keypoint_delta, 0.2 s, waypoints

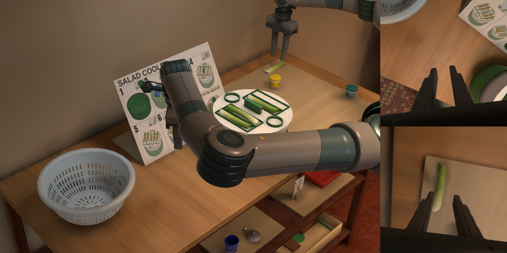R 388 1091 2013, 1 100 -2, 70 -2 -71, 39. L -17 955 1241, 3 98 20, 12 -20 97, 26. Base. Camera 1172, 1 59 81, 100 -2 0

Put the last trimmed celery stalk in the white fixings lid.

R501503507500499504498500501 L500500499500500501500501501 B500500500
